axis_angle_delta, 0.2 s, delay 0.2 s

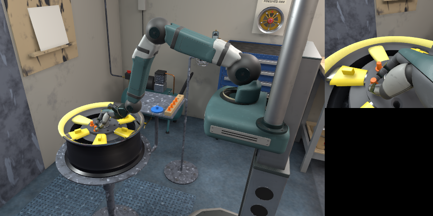R 685 72 58, 43 54 -72, 77 -64 -1, 3, tips 16 33 124, 16 57 126, 7 45 63. Base. Camera 1 873 698, 34 -82 -46, -92 -40 2

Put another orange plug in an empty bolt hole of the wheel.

position: 0.0 0.0 0.0; rotation: -0.51 0.26 -0.82 0.1; gripper: 1.3; thumb: 0.0 -0.8 0.0; index: -0.1 0.9 0.0; middle: 0.0 -0.1 0.2
base: 0.0 0.0 0.0
